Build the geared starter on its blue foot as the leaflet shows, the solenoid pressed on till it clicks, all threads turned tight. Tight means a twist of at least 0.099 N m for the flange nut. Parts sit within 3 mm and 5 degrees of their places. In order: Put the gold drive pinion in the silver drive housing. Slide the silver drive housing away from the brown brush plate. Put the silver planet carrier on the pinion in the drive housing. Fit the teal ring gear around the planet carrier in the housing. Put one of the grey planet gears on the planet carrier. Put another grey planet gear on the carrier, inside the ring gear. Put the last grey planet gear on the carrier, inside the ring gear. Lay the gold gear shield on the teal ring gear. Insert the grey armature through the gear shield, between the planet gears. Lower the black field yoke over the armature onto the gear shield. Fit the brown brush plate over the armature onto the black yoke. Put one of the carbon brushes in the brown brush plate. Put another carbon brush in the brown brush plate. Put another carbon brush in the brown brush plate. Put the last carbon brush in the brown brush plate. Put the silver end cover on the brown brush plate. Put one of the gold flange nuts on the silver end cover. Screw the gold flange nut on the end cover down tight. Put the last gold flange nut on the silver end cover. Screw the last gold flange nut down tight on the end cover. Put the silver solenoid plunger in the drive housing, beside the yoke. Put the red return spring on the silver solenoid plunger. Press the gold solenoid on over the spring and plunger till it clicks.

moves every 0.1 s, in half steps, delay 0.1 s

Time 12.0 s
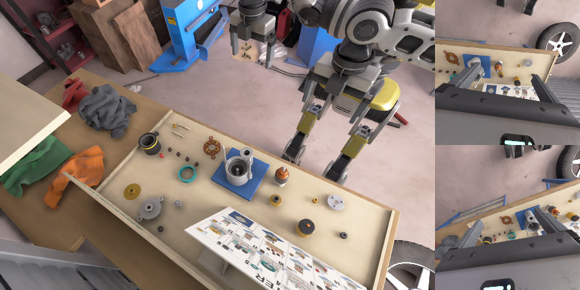C557 R510605394500600500576500434110e513554466 L552608341500600500576500434110e616571313

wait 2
R504500497497502498500
R509500496494508494500
R514498492489512491500e505500512
R519496487484516488500e508498518
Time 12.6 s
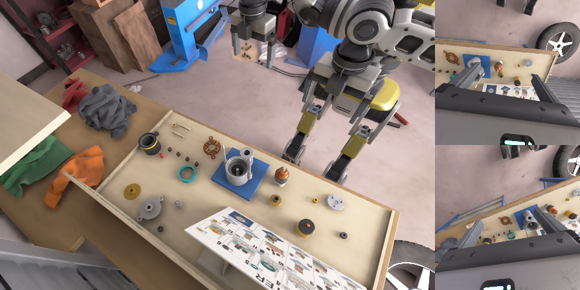C557 R511605393504600495572494431110e513554467 L552608341500600500576500434110e616571313

R525492484481520485500e508502523
R530490480478526478500e508506527
R534486476473532474500e509510533
R536478472469536469500e512512536
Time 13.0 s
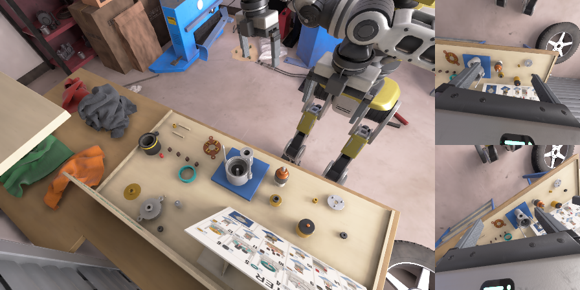C557 R518603388516596476555471421110e515555473 L552608341500600500576500435110e616571313

R541468468468540464500e512514539
R540458465465544455500e510518540
R539448462465546448500e511522543
R537436463464548441500e511526543
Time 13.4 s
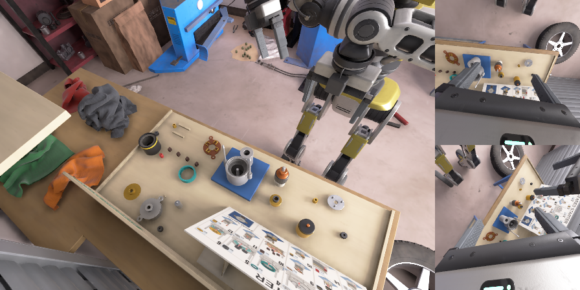C557 R526595382530581449520443420110e517557480 L552608341500600500576500434110e616571313

R529424464465550432500e510532544
R520414468463550422500e508538543
R510408474466548414500e505542540
R498404483468546406500e504544534
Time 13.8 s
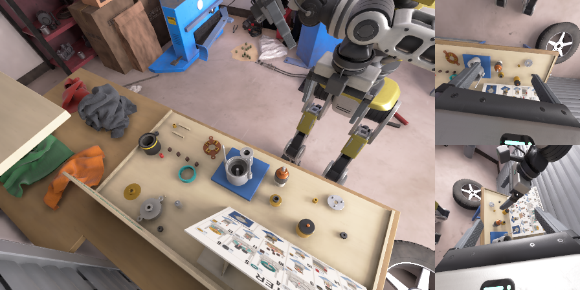C557 R531575374538537415448433447110e519566491 L552608341500600500576500434110e616571313

R483404490470544398500e502548533
R466410499471540392500e497554526
R449422506473536384500
R428438510474530378500
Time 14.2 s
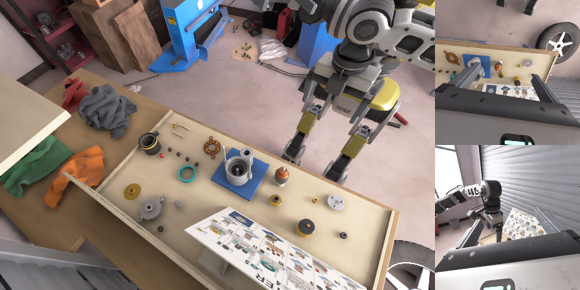C557 R524556373520491402402492481110e519577497 L552608341500600500576500435110e616571313

R410460514477526373500
R396488513482524368500
R393518507485520368500
R395546499488518367500e467554477
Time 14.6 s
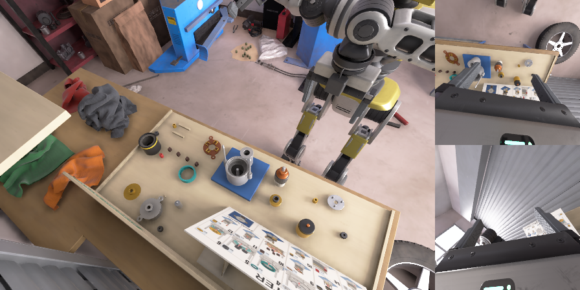C557 R503553376483475405437577491110e515589497 L552608341500600500576500434110e616571313

R406574491494516368500e464548471
R430598481501514372500e466538463
R459612475508514380500e466532458
R488622473515514387500e466520454 Le500500500
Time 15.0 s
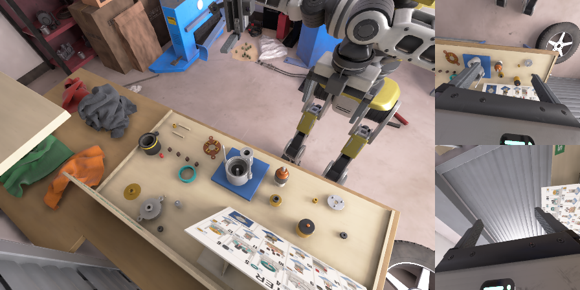C557 R489569373461499408517598492110e510596491 L552608341500600500576500434110e616571313

R514624476525514395500e466512451
R539628480534516395500e467502445 Le499500502
R555618492538516411500e472492448 Le499500502
R561600506543516428500e476486452 Le500502500
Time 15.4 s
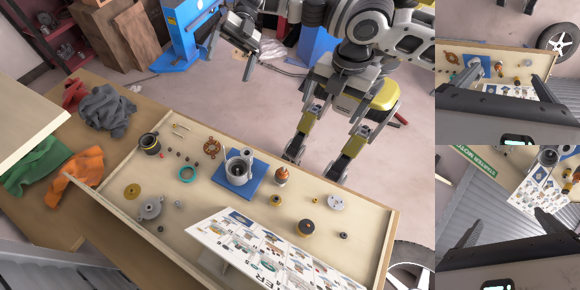C557 R495599368471551419585553503110e501598478 L552608341500600500576500435110e616571313

R565588518547516437500e481482453
R563574531550518448500e483476456
R560560540550518459500e486476460
R553548548550516468500e490472465
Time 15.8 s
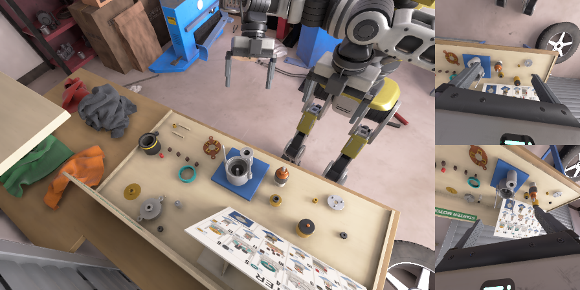C557 R507614373488581443598517503110e498595471 L552608341500600500576500434110e616571313

R545536551548516476500e493472464
R536524550544516483500e495472468
R530516549539516488500e498474476
R523508545534514492500e499476481
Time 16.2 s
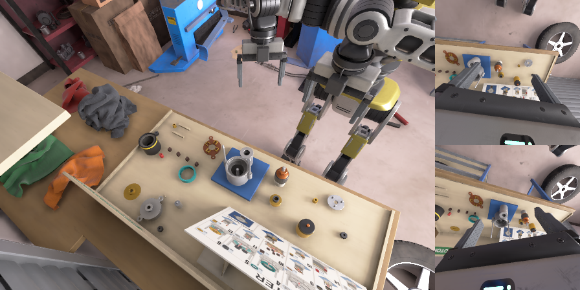C557 R516621384497597475600501493110e496589464 L552608341500600500576500435110e616571313

R517504539531510494500e500478479
R512500532525508496500e500482488
R508500523517508498500e500488491
R506500515512504500500e499492493
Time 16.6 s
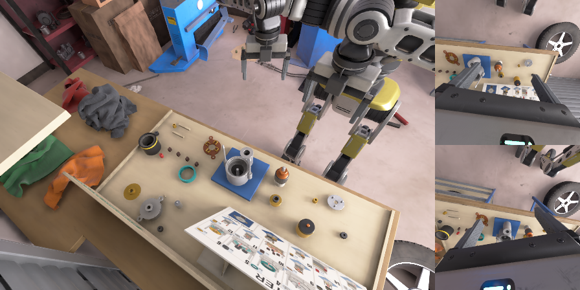C557 R520622392500600497599500484110e496584460 L552608341500600500576500434110e616571313

R502498508
R501498503503500499500
hold
hold
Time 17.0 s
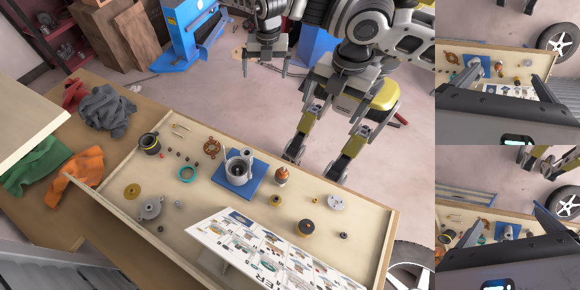C557 R520621393500600500599500484110e496583459 L552608341500600500576500434110e616571313

hold
B501500497
B502500491
B503500483
B505500475
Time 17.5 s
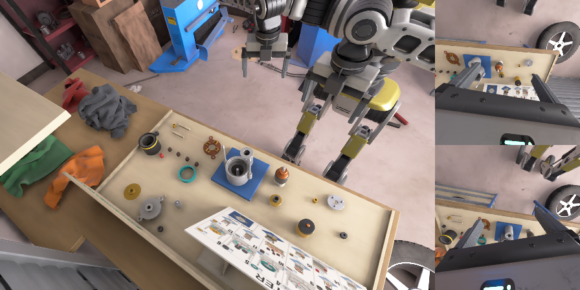C557 R520621395500600500598500482110e497583462 L551608342500600500574500433110e613571312

R499502502 L499500502 B507500467
R499502502 B508500460
B509499454
B511499448
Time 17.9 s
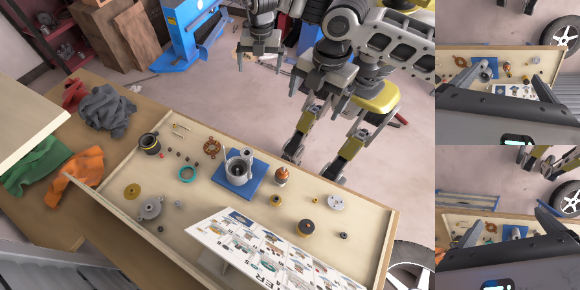C557 R516622402500600500596500473110e499583470 L542608347500600500568500427110e603571311

B512499441
B513500436
L499500502 B514499432
R501500503500502500500 B515499428
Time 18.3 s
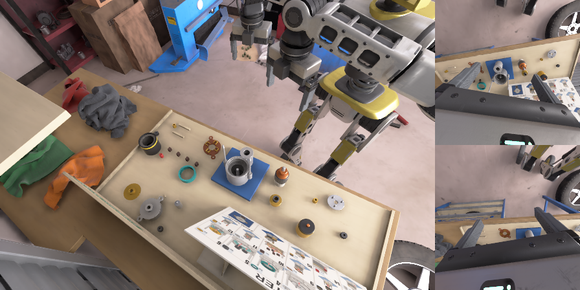C557 R511622419500600500589500454110e509583491 L525608359500600500552500415110e574571313

R499500502 B515499424
B516499421
B517499419
B517499418
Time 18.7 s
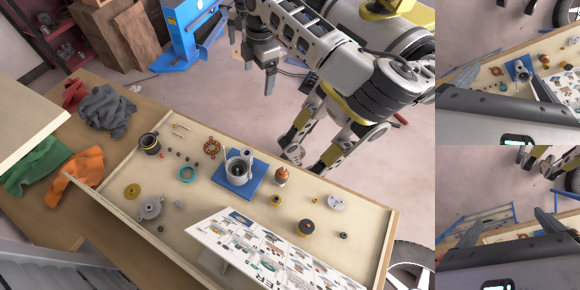C557 R509622437500600500577500437110e520583506 L511608376500600500533500406110e552571319

B516499417
B516498418
B517498419
B517499421
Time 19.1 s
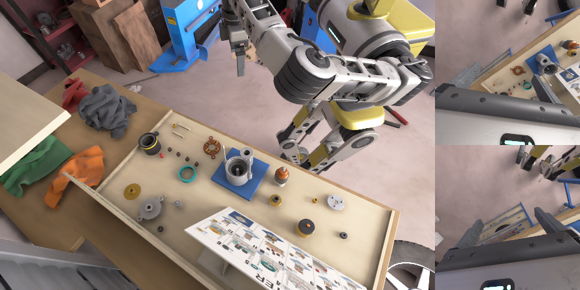C557 R512621461500600500556500417110e545583526 L497608402500600500506500400110e518571339

B516499423
B515499426
B514499430
B513499434
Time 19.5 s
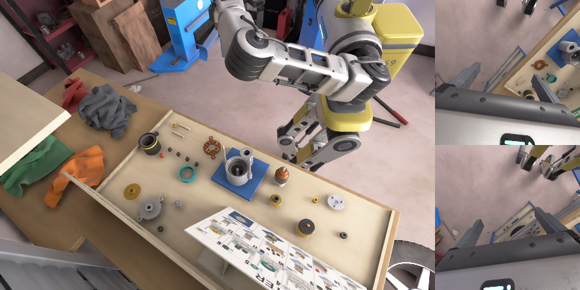C557 R520622480500600500536500407110e567583535 L491608426500600500482500402110e497571359

B512499439
B511500445
B510500452
B508500458
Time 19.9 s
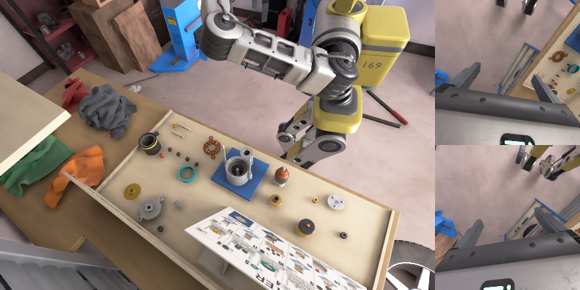C557 R529622493500600500518500402110e584583538 L491608445500600500465500406110e486571377

B507499465
B506500472
R498500499 L498500499 B504500480
L497500496 B502500488
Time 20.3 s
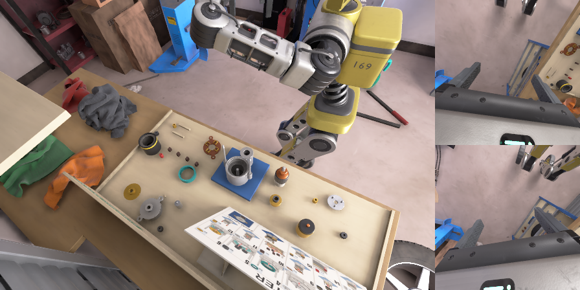C557 R535622499500600500508500400110e593583539 L492608456500600500456500410110e481571387

R499500497500498500500
B501500503
B502500510
B504500517
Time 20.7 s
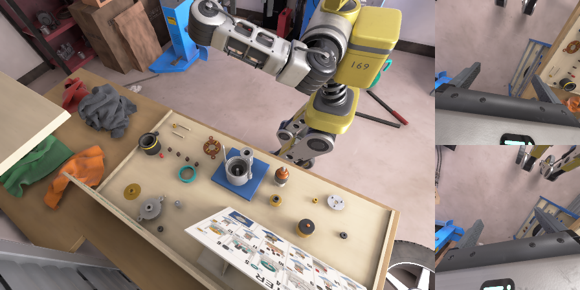C557 R535622500500600500509500400110e592583539 L492608456500600500455500411110e480571387

B505500525
L498500499 B506500532
R498500499 B507500538
B508501545
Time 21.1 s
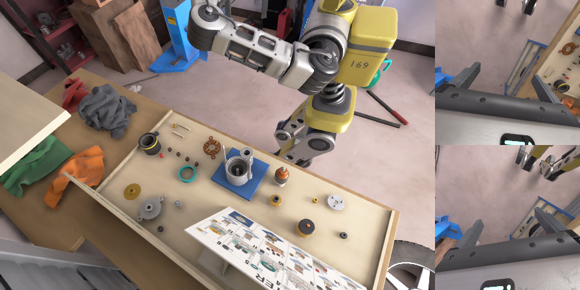C557 R526622496500600500517500401110e577583541 L487608449500600500463500407110e481571378

B509501551
B510500556
B511500561
L500500500 B512501566
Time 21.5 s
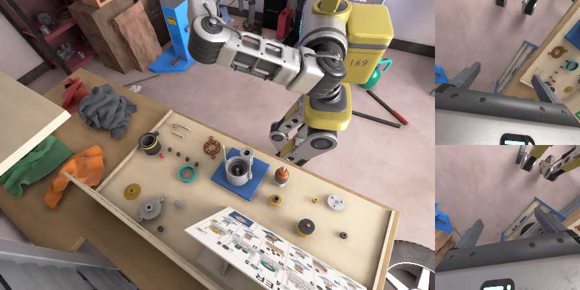C557 R509622488500600500532500405110e551583540 L478608435500600500478500402110e484571363

R498498499 B513501571
B514501574
B514501577
B515501579
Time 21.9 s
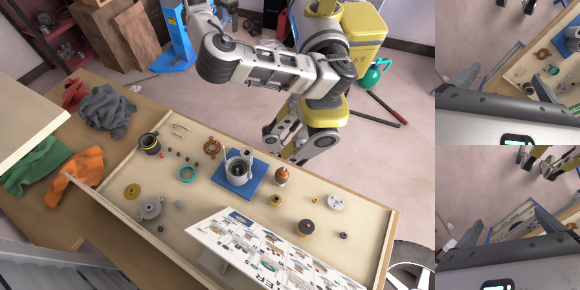C557 R488621472500600500552500415110e518583531 L470608413500600500500500400110e491571344

L501500498 B515501581
B515501583
B515501583
R501500498 B515501583
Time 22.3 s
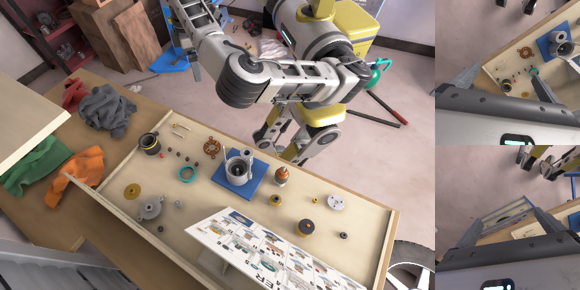C557 R470621448501600500572500430110e483583514 L466608387500600500525500403110e505571325

B515501582
B515501581
B515501579
B514501576
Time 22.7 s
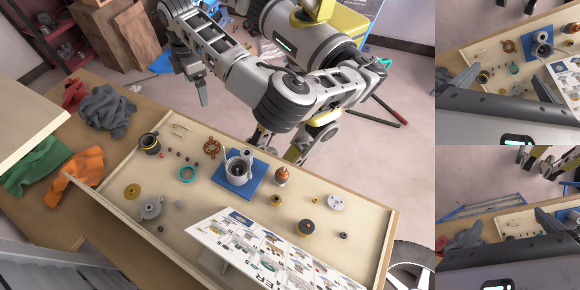C557 R459621425501600500585500448110e461583495 L469608365500600500545500411110e518571314

B513501572
B512501569
B512501565
R499500502 B511501560
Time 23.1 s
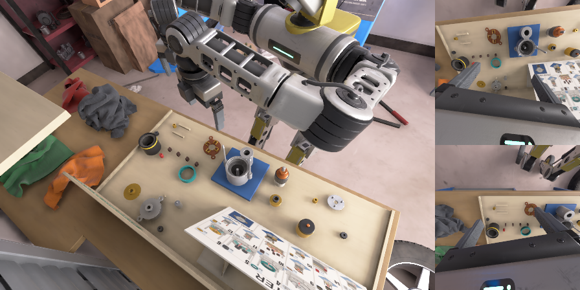C557 R453621396500600500596500471110e436583461 L478608340500600500566500425110e540571303

B510501554
B509500548
B508500543
L499500502 B507500536
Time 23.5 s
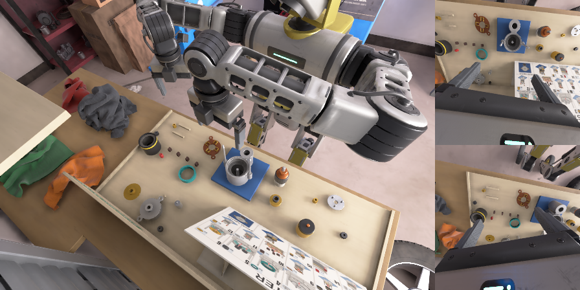C557 R453621377500600500599500486110e427583440 L487608326500600500577500437110e553571299

B505500529
R501500503 L499500502 B504500522
B503500516
B502500508
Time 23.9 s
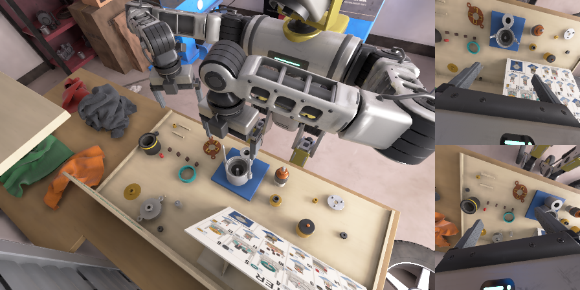C557 R455622368500600500600500495110e423583430 L492608319500600500582500443110e559571298

hold
L499500502
hold
hold
